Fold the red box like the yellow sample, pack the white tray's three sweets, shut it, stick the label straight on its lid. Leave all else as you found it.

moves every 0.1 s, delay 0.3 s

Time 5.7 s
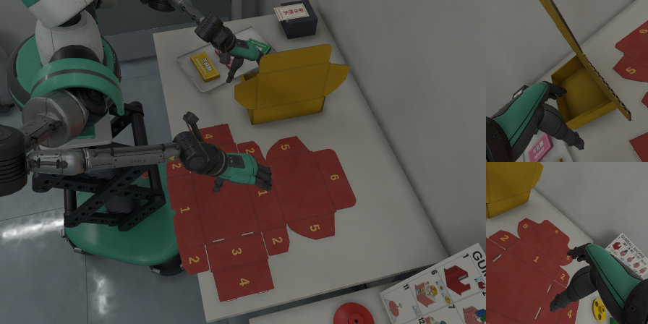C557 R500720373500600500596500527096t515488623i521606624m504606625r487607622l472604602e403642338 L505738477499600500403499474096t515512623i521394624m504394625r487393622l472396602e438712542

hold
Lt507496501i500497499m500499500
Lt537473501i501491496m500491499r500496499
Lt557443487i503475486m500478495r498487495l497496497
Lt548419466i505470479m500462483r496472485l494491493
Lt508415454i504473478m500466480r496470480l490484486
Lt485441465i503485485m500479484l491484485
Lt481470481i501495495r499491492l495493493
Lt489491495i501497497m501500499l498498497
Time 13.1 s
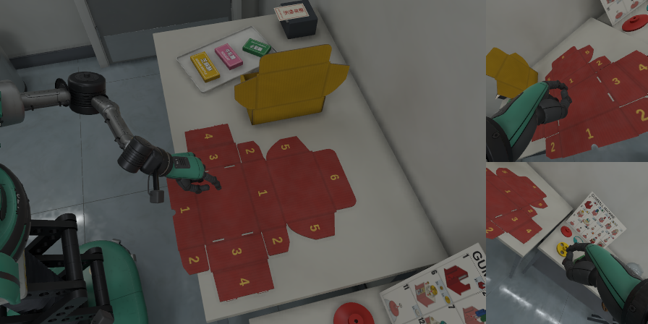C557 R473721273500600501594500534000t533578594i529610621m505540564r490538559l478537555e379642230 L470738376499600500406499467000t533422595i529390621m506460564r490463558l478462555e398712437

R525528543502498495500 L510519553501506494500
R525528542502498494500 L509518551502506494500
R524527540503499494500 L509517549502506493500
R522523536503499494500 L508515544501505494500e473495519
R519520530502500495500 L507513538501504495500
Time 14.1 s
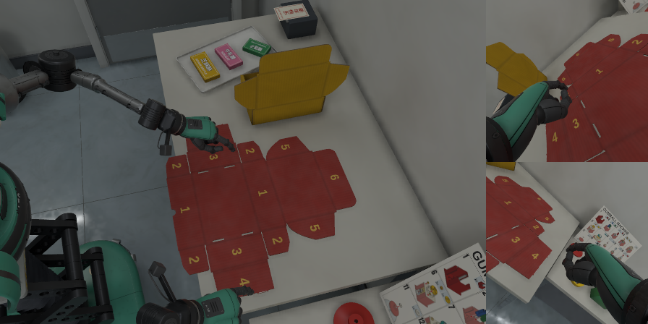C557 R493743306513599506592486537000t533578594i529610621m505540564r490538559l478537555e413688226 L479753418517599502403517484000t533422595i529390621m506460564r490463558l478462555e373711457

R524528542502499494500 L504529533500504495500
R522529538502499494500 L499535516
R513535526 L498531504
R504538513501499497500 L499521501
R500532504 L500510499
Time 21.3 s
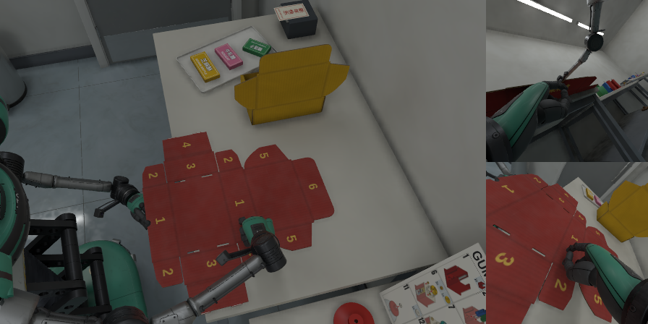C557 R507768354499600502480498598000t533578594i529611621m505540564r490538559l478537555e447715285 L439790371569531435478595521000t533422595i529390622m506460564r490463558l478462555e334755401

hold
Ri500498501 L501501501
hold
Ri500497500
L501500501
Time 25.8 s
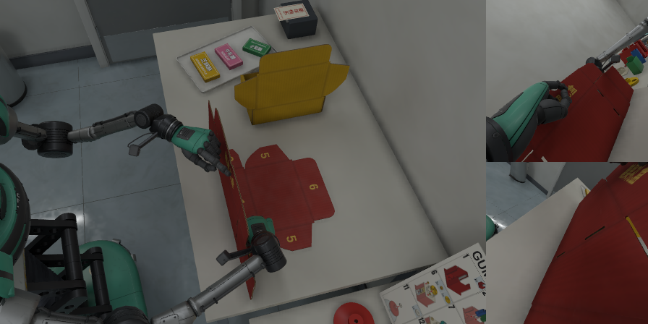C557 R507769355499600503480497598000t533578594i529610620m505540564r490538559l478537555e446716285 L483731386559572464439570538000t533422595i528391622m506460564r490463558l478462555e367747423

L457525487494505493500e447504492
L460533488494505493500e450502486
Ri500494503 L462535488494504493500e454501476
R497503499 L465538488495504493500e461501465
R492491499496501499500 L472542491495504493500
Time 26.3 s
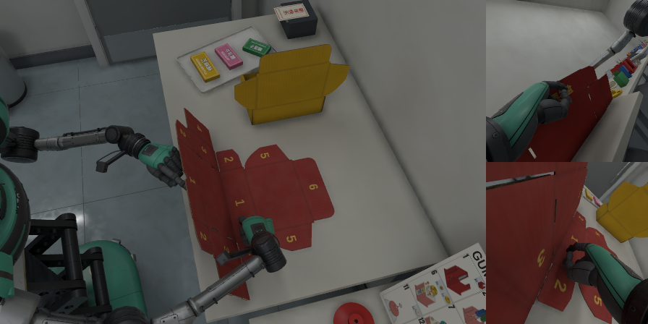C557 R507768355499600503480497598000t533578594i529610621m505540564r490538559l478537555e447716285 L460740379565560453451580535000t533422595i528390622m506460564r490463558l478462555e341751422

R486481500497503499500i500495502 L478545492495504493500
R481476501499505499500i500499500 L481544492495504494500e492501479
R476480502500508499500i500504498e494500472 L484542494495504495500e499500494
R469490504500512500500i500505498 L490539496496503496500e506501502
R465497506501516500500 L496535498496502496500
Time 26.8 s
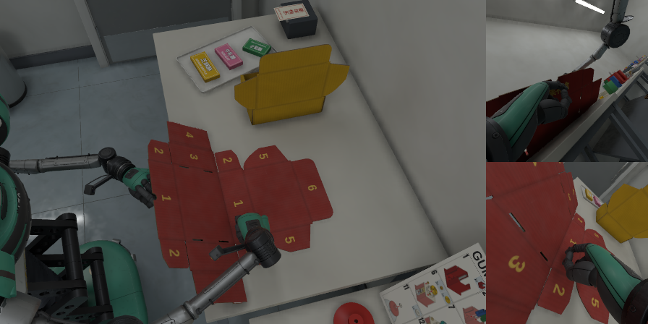C557 R503763355500600500483500598000t533578594i528605624m505540564r490538559l478537555e446716281 L444761374569546444464589529000t533422595i528390622m506460564r490463558l478462555e323752405

R463502506502517500500 L498534498497502496500
R462502506503517500500 L498534498497503496500
R461502507503517501500 L497534498497503496500
R465502509503518500500 L490529502497502498500
R473504511502518500500 L471516512500501500500
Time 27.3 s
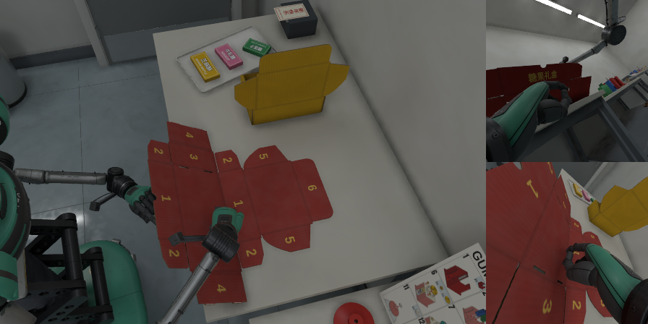C557 R486760357501600502508498600000t533578594i528609622m505540564r490538559l478537555e439718265 L440780371570535438474593524000t533422595i528390622m506460564r490463558l478462555e326753401

R479505512502518499500 L458503524502501502500
R481506513502517499500 L457493532504501504500
R482506513502517499500 L465486537505501505500e463485523
R483507514502518499500 L474480542506501506500e469483529
R484507514502518498500 L481476546506502507500e475482532
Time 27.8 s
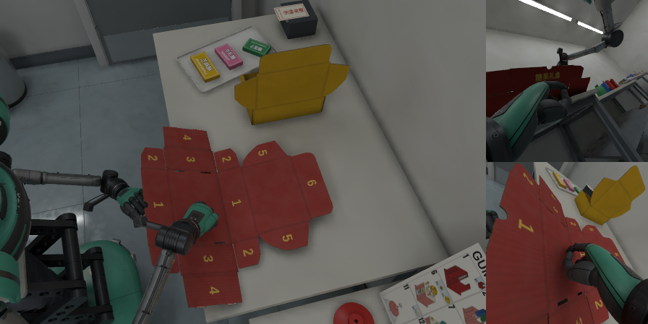C557 R471761363504600506539493592000t533578594i528609622m505540564r490538559l478537555e433722258 L427789378569534436475594523000t533422595i528390622m506460564r490463558l478462555e325753401

R484506515502518498500 L482474548506502507500e479480532
R484506515502518498500 L482475548506502507500e481479531
R485507516502517498500 L482474547506502506500e484477530
R487512513502515499500 L485475546506502506500e488478529
R493519508501508499500 L492477543506501507500e494480528
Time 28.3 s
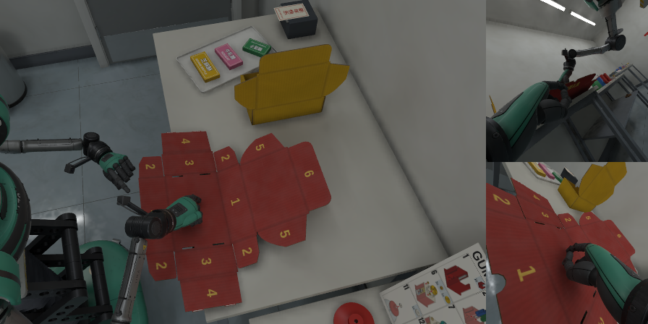C557 R462765370508599508566489575000t533578594i528609622m505540564r490538559l478537555e428732264 L414778402562549439465587535000t533422595i528390622m506460564r490463558l478462555e309743416

R497523502 L504482538505500507500e503486526
R500514500 L522486531503498505500e515495524
L537492525502496504500e526503522
Ri501496502 L547496521501495505500e532506521
Ri501494502 L550497520501495505500e536506520
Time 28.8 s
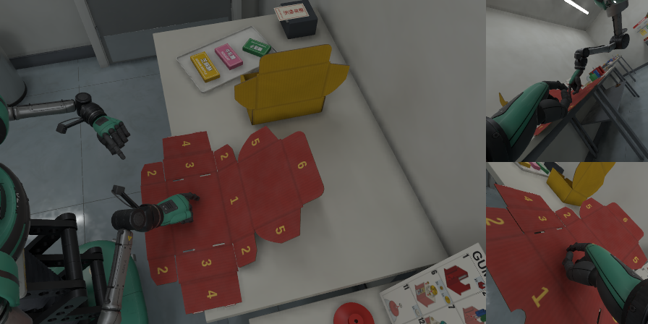C557 R458771375512599510577484562000t533578594i528613620m505540564r490538559l478537555e422739271 L411767425554562444456578544000t533422595i528390622m506460564r490463558l478462555e305733431

L551497520501495505500e539505518
Ri501492503 L551497519501494504500e540504515
Ri501493503 L551497519501494504500e541502513
Ri500492503 L551497519501495504500e543501511
Ri500491504 L551497518501495504500e545499509
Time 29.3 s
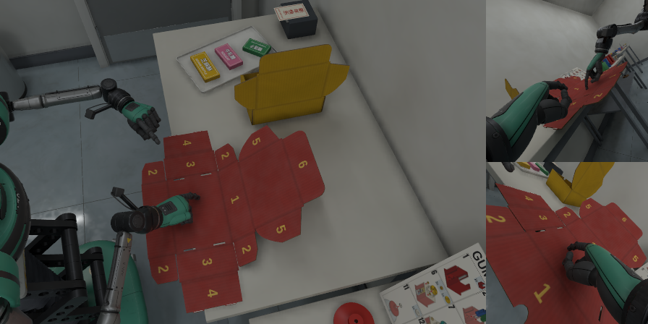C557 R458772375513598511577483562000t533578594i529615619m505540564r490538559l478537555e422740270 L435765435553568449446573541000t533422595i528390622m506460564r490463558l478462555e322735442

Ri500490504 L551499517501494505500
Ri500489504 L551501515501494505500
Ri499488505 L550505512501493506500
Ri499487505 L549509508500491507500
Ri499487505 L549513505500489508500
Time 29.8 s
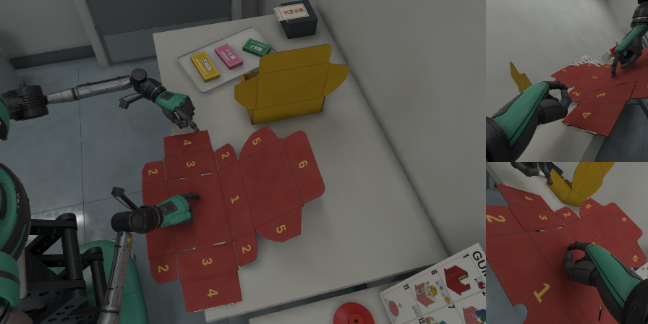C557 R458772375513598511577483562000t533578594i530616619m505540564r490538559l478537555e422740270 L462764445551572454437568537000t533422595i528390622m506460564r490463558l478462555e346735448

Ri499485505 L549516502500489508500
Ri499484505 L542514500500490507500
L524508499
Ri498484505
L501502499
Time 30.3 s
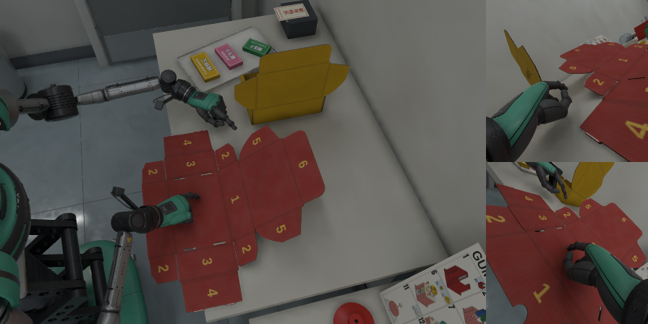C557 R458771375513598512577483562000t533578594i530614619m505540564r490538559l478537555e422740270 L487769448548579461423559525000t533422595i528390622m506460564r490463558l478462555e370732444

Ri498484506
Ri498483506
Ri498482506
R499508498496500503500i498481506
L501501499
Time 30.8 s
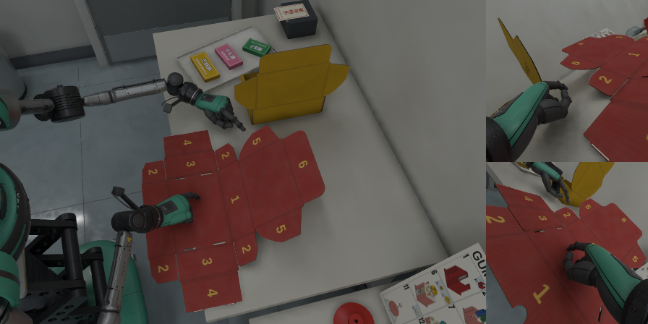C557 R458771376513598512577482562000t533578594i529613620m505540564r490538559l478537555e422740270 L491771448547580463421557523000t533422595i528390622m506460564r490463558l478462555e375731442

R499509497i498481506
hold
Ri498482505
hold
hold
Ri498481505
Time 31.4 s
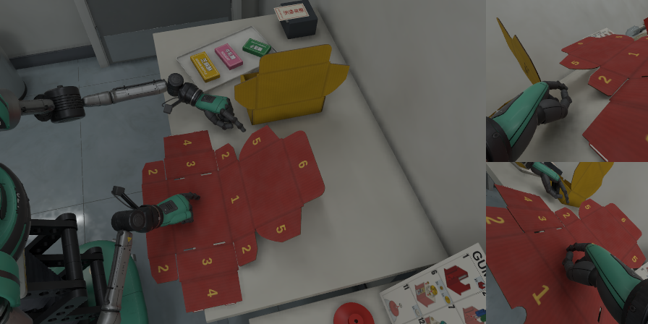C557 R458771376513598512577482562000t533578594i529612621m505540564r490538559l478537555e422740270 L491771448547580463422557523000t533422595i528390622m506460564r490463558l478462555e375731442

Le502505493
Ri498480505 L500499500e504508488
Ri497480505 Le505509486
Ri497479505 Le506507486
Le506506488
hold
L501501500
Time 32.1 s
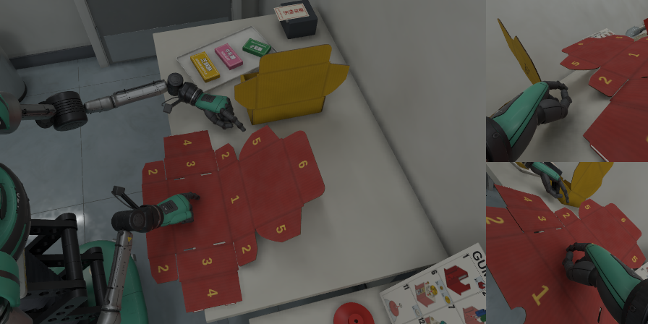C557 R458771376513598512577482562000t533578594i529611621m505540564r490538559l478537555e422739270 L491771448548580463422558523000t533422595i528390622m506460564r490463558l478462555e377733438

Ri497479504
hold
hold
Ri497479505 L516503490499503501500
Ri497478505 L531506478498506501500
L530504464
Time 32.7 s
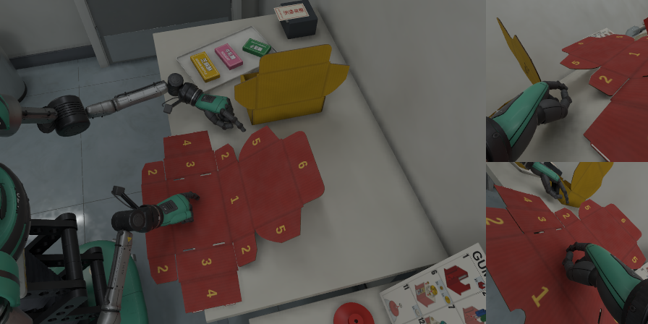C557 R458771376513598512577482562000t533578594i529610621m505540564r490538559l478537555e422739270 L491771448547580463422557523000t533422595i528390622m506460564r490463558l478462555e378735435

Ri498479505 L517500457501502500500
L502488466503502494500
L492473482504503487500
Ri497480505 L487466493505504484500
L486465495505506484500i501499499
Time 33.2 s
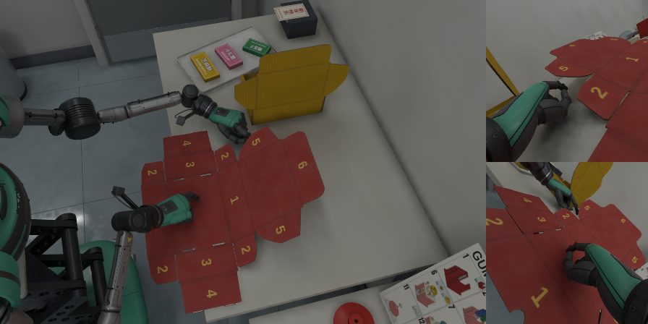C557 R458771376513598512577482562000t533578594i529609621m505540564r490538559l478537555e422739270 L501772432545580459423558528000t533422595i528390622m506460564r490463558l478462555e388731430

R499511497 L486470496502509487500i501498499
Ri500483504 L486478496498513490500
Ri500484504 L487482496496516493500i502496498
Ri501485504 L486484496495518494500i502495498
L484488496495518496500
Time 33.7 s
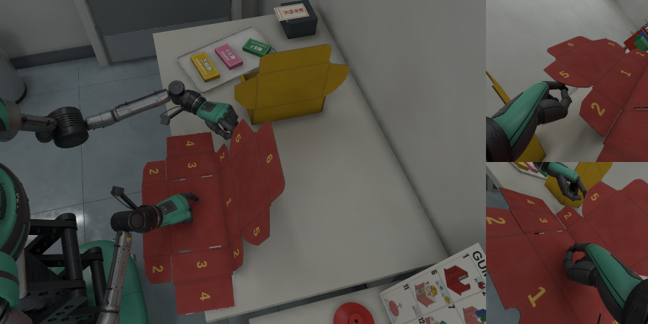C557 R458770375514598512577482561000t533578594i527607622m505540564r490538559l478537555e422739270 L494756428560568458444573539000t533422595i528393622m506460564r490463558l478462555e378739428

Ri501486503 L482494495496518497500i501497499
L481497495497518498500
Ri501486503 L480498495498519498500i501499499
Ri501487503 L477501495500518500500
Ri502488503 L472504495502517501500i501500500
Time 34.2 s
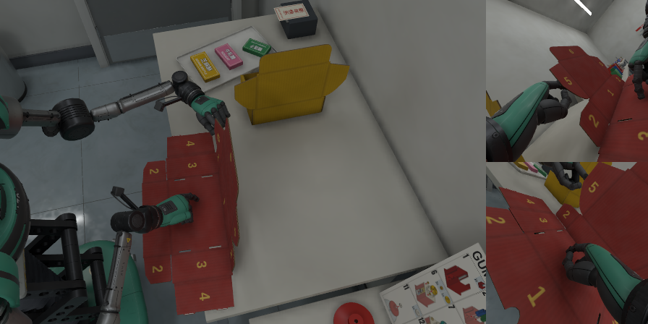C557 R458770375514598512577481561000t533578594i527607622m505540564r490538559l478537555e422739270 L485749425549559435464581547000t533422595i529388621m506460564r490463558l478462555e383734432

L465508494505515503500i500501500
Ri502489503 L460512493508514504500
L458519493510509504500i501501500
Ri502490503 L461522493511504504500e460519506
Ri501491503 L475516495508501503500t500496496
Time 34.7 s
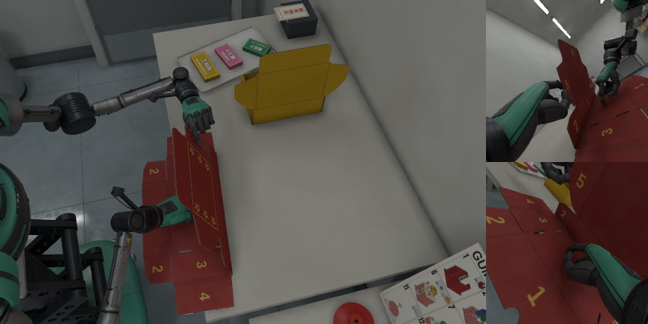C557 R458770375514598512577481561000t533578594i528607622m505540564r490538559l478537555e422739270 L469751422527562426479579558000t533423596i528389620m506460564r490463558l478462555e384731435

Ri501493502 L492506497i502502501
Ri500493502 L515494501496498499500t500495494i503502501
Ri500493502 L533484503490496496500t500495493i504503502
Ri500494502 L540481505489492495500t500496495
L538484506492488496500t500497497i501505502
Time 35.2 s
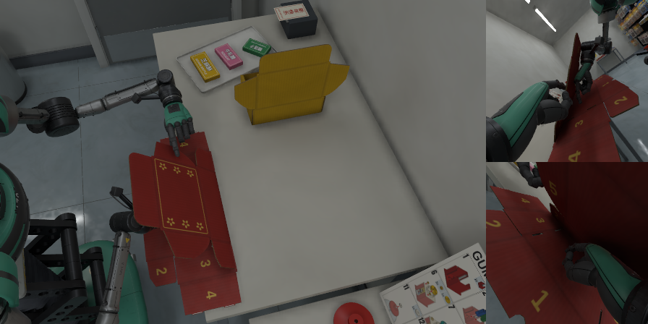C557 R458770375514598513577481561000t533578594i530607622m505540564r490538559l478537555e421739270 L455758421521571432479571568000t533424597i527387620m506460564r490463558l478462555e370738437

Ri500495502 L534489506496484498500
Ri499495502 L530493506498482499500
Ri499496501 L527496506500480500500t500499500i501503501
L527497506501480500500t499499500i501502501
L525502509503480502500
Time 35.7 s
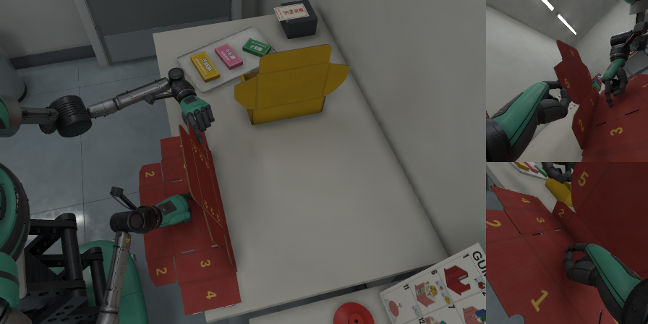C557 R458770375514598512577482561000t533578594i529608622m505540564r490538559l478537555e422739270 L473750424538559428472581552000t533421592i529390621m506460564r490463558l478462555e380734434

L524507513505481504500t499499500
L522511516506481506500t499501501
Ri501493503 L521512518506481506500t500502502i499499499
L511515523507486508500i499498499
Ri501492503 L500517529509492511500
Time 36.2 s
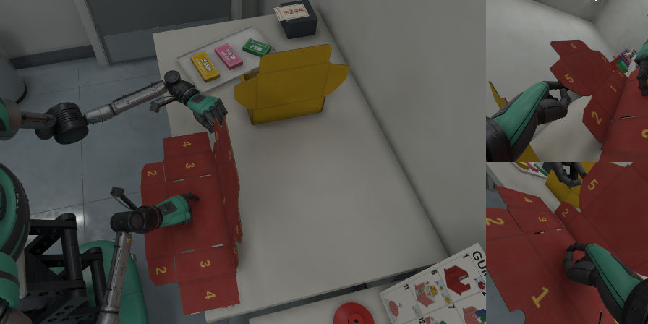C557 R458771375513598512577482561000t533578594i529611621m505540564r490538559l478537555e422739270 L486750429555564447453577544000t533420593i530393622m506460564r490463558l478462555e377738431

L491520534510496514500
L487520536510499515500i500499500
L490514525506500510500
hold
L500502501501500501500
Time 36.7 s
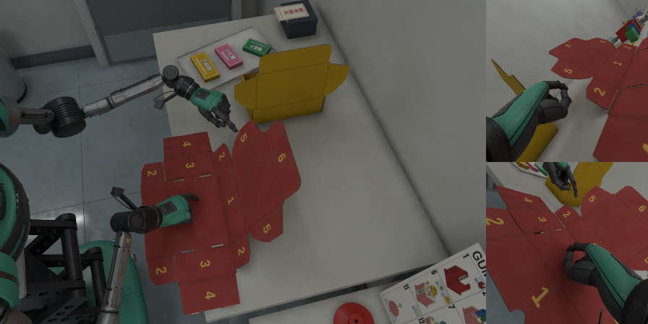C557 R458771375513598512577482561000t533578594i529610621m505540564r490538559l478537555e422739270 L487760443549581467433559545000t532422594i529391622m506460564r490463558l478462555e375736435

Ri501492503
hold
hold
L502501501e504503494
Le506504490
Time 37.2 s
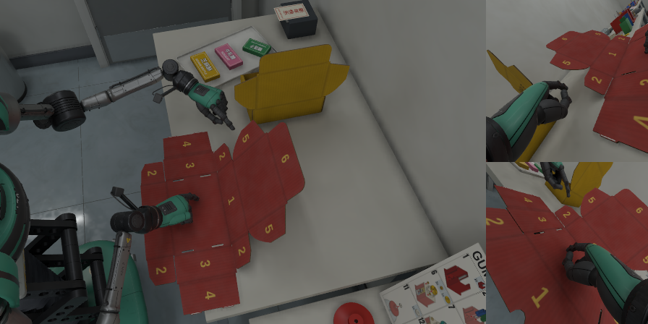C557 R458771375513598512577482561000t533578594i529610621m505540564r490538559l478537555e422739270 L484762448544585471430553548000t532422594i529390622m506460564r490463558l478462555e375734439

hold
hold
Ri501491502
hold
hold
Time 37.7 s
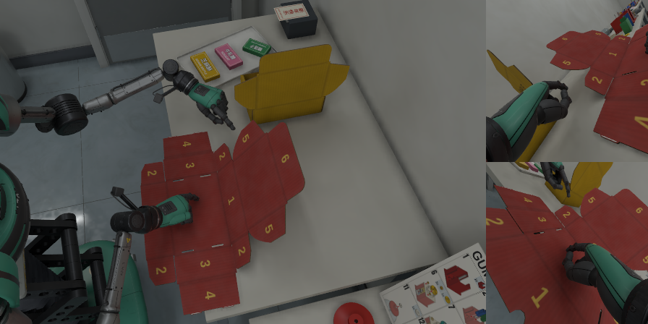C557 R458771375513598512577482561000t533578594i529610621m505540564r490538559l478537555e422739270 L485762448544585470430553548000t532422594i529390622m506460564r490463558l478462555e376735437

L498513492503505504500
Ri500490503 L494525483506510509500
L492528478507512510500
Ri500491504 L489523480507511508500
Ri500491504 L482511484504509505500
Ri500490504 L474498487502507503500
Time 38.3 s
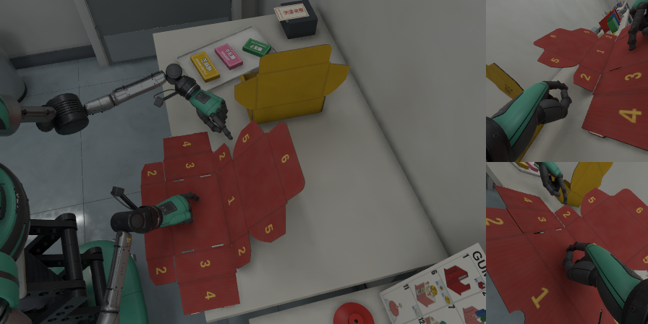C557 R458771375513598512577482561000t533578594i529610621m505540564r490538559l478537555e422739270 L482769443534590472431544557000t532422594i529390622m506460564r490463558l478462555e377734436

L473490487501507502500
L476488483501508502500
L482488477501506502500
L488489470501502501500i500500499
L494491467501495501500
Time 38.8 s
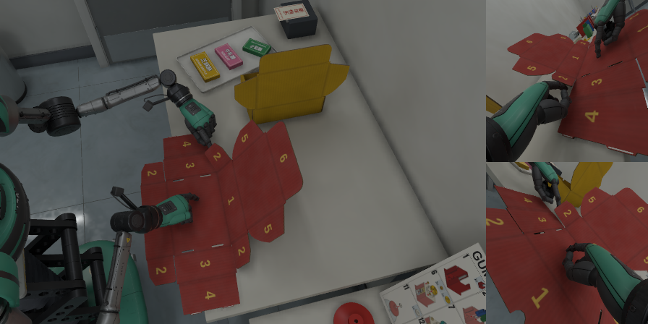C557 R458771375514598512577482561000t533578594i528610622m505540564r490538559l478537555e422739270 L470770435524593473438536570000t532422594i529390622m506460564r490463558l478462555e371737437

Ri501491503 L498494467500488502500i501499499
L502496470500484501500
L506498474500483501500
Ri501490502 L510501477500482501500
L512503479500482501500i501497500
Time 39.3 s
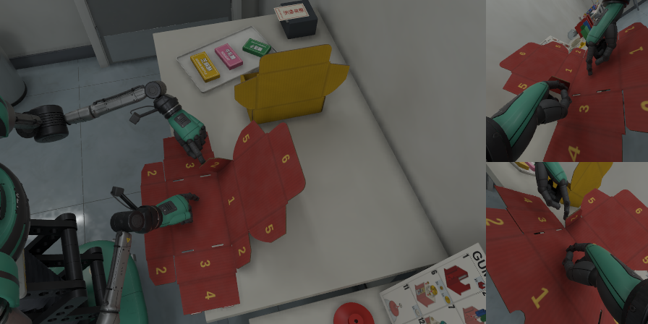C557 R458771375513598512577482561000t533578594i529610622m505540564r490538559l478537555e422739270 L466765420524595478431533565000t532422594i528392621m506460564r490463558l478462555e361743434

L515506481500482500500
L513507485500484500500
L499501499500496499500i500499499
Ri500491504 L481496515499509498500
L468498520498516496500e474495519
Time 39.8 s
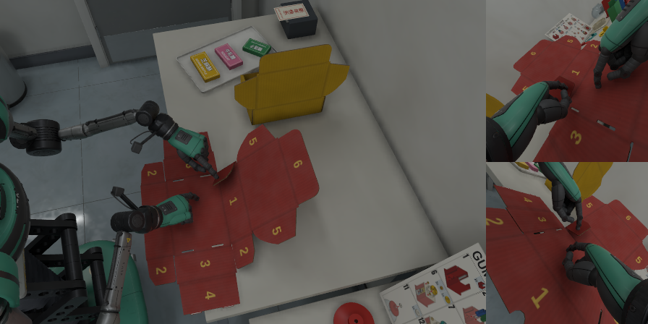C557 R458771375513598512577482561000t533578594i529610621m505540564r490538559l478537555e422739270 L471766408528595487414531540000t532422594i530389621m506460564r490463558l478462555e357748426

Ri500489504 L462502515497516494500i499501500
L458505510494514492500i499501501
L456506508492512491500
L455507508490511489500
R500508499 L456506508489509488500i500501500
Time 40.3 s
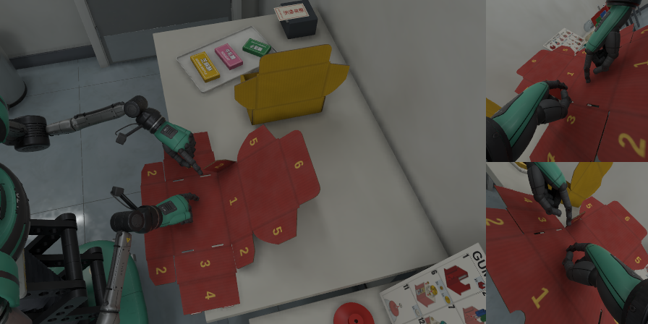C557 R458771375513598512577482561000t533578594i529610621m505540564r490538559l478537555e422740270 L458766413532592479424539552000t532422594i529389621m506460564r490463558l478462555e347748429

R501496498495496503500 L457506508489508488500
R502484497495492503500i500490503 L458507505489508488500
R506483496495487503500 L462510498488507487500
R509489494496483502500i500503499 L467514490488505487500
R511496493497481502500i500508498 L473520480487503487500
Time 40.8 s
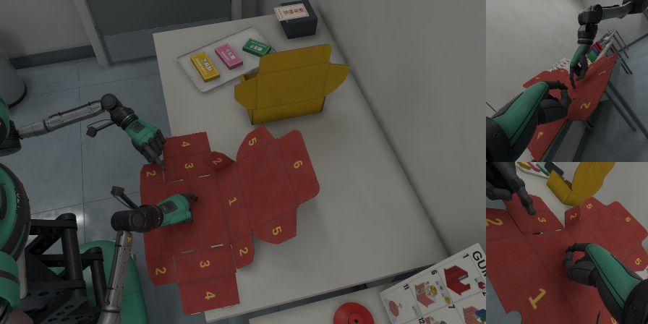C557 R458769375512599510575484564000t533578594i529604623m505540564r490538559l478537555e423739270 L435768417545578457443562553000t532422594i529390621m506460564r490463558l478462555e326747425

R511498494497480502500i500508497e515479488 L478525473487501487500
R511498495497480502500i500505498 L484529468486500487500e499505470
R511498496498480502500 L490531467486500488500e504505481
R511499498498480502500 L502535471487500488500e517507497
R511499498497481502500 L514535475489500489500e530508507
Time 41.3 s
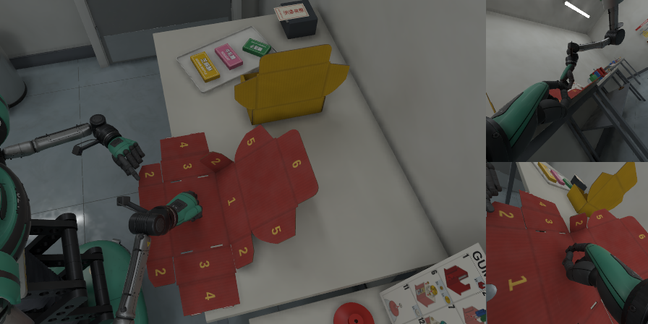C557 R463765372507600506551491585000t533578594i529608622m505540564r490538559l478537555e430731265 L421777407559554439463584539000t532422594i529390621m506460564r490463558l478462555e318749410

R511498499497481501500 L522523478494500494500e530507505
R511499500498480501500 L525509479498500498500e520504503
R510499501498480502500 L525501479e514503503
R510499501497481502500 L522499481e512503500
R508503502498484501500 L514499488e507502498
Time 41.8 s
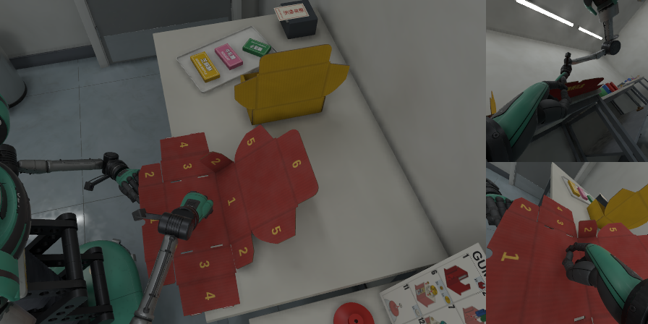C557 R468764371503600503519496598000t533578594i529609621m505540564r490538559l478537555e436723265 L426790392566531432479595522000t532422594i529390621m506460564r490463558l478462555e328753407

R506509501499487501500 Le502500499
R503518500499493500500
R501522500
R499518500
Ri498498501 L501500500
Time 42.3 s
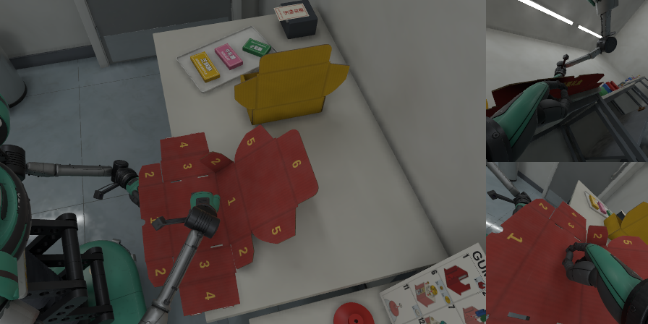C557 R473767371500600500490500599000t533578594i529609621m505540564r490538559l478537555e441721272 L434790385566531432478595522000t532422594i529390621m506460564r490463558l478462555e333754407

R499514500496500500500i499498501
hold
Ri498497502
Ri497492504
Ri497491504 L500500502
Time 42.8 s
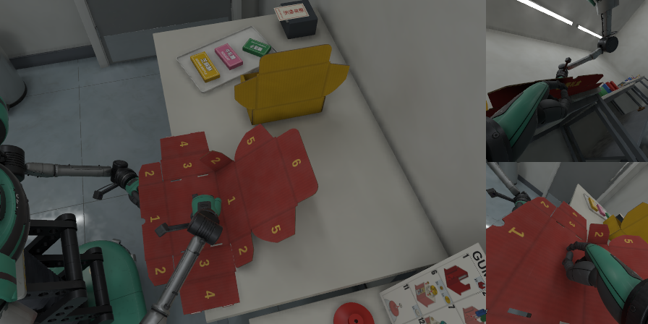C557 R473769371499600505489495599000t533578594i530616618m505540564r490538559l478537555e439723272 L434790385566531432479595522000t532422594i529390621m506460564r490463558l478462555e333754407

Ri498492504
Ri498491504
Ri498490504
Ri498490504
Ri497489505
Ri497488505 L498493502503499503500
L493480504507496508500
L491471505510494512500
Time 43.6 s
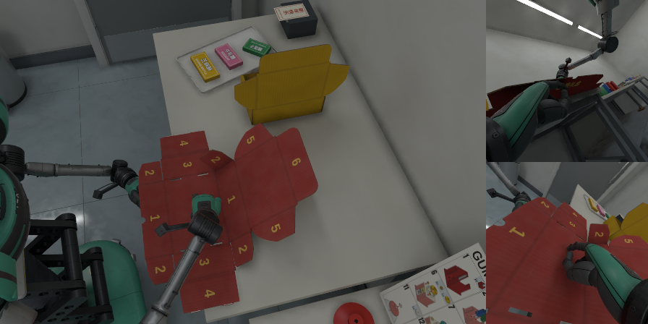C557 R473769372499600505489495599000t533578594i530615619m505540564r490538559l478537555e439723272 L433790385566531432479595522000t532422594i529390621m506460564r490463558l478462555e333754407

Ri497488504 L495468505511494513500
L501469505512495513500i501497499
Ri498486505 L506471505511496513500
Ri498485505 L509474505511496513500e489482540
Ri498484505 L511476505511496513500i500497499r500500501
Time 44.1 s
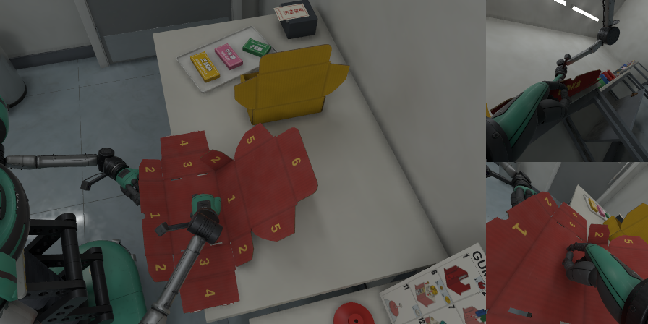C557 R473769372499600505489495599000t533578594i529614620m505540564r490538559l478537555e439723272 L430781388564550442463587533000t532422594i528393622m506460564r490463558l478462555e318749409

L512479505511496514500
Ri498483505 L514481505511496515500i499496498
Ri499482505 L515484505511497515500
Ri499482505 L517487506511499514500
Ri499482505 L518491507511499515500
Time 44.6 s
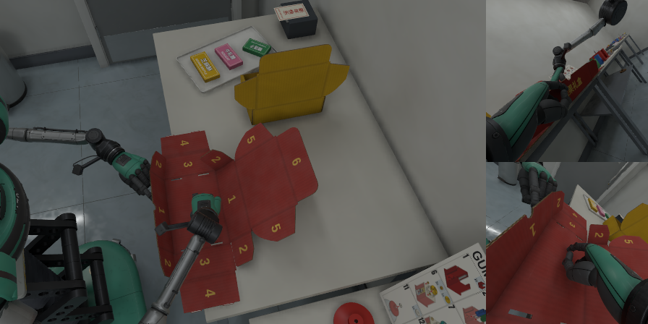C557 R473769372499600505489495599000t533578594i528613620m505540564r490538559l478537555e439723273 L434769391553574459441567545000t532422594i530391622m506460564r490463559l478463554e314739431

Ri499481505 L519494508511498516500i498496499
Ri500481505 L521498508510498516500
L524502508510498516500i497496499r500500499
Ri500480505 L520504506508498513500
L511504504505499508500i495497499
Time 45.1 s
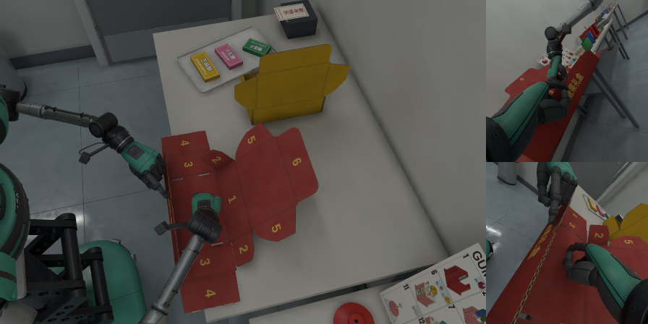C557 R473769372500600506490494599000t533578594i528612620m505540564r490538559l478537555e439723273 L441763394532592477426539555000t532422594i531391621m506460564r490463559l478462555e330734446

Ri500480505 L499503501499499500500i495498499
L490502499494499493500
Ri500480505 L484502496490500488500i495500500
L482504495489500487500
Ri499479505 L482508495489500486500i499501501
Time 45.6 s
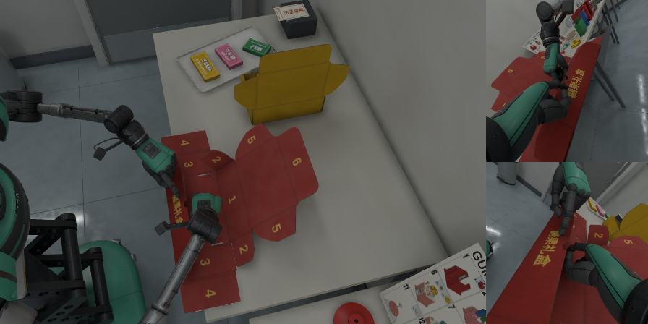C557 R473769372500600506490494599000t533578594i528611621m505540564r490538559l478537555e439723273 L446763396518597487422523558000t532422594i530388620m506460564r490463558l478462555e342736446

L484511495489501486500i499502501
L485514496489501487500i500502501
L486517497489501487500
Ri499479505 L484515505493502491500i501502501
Ri499478505 L479510519500504500500
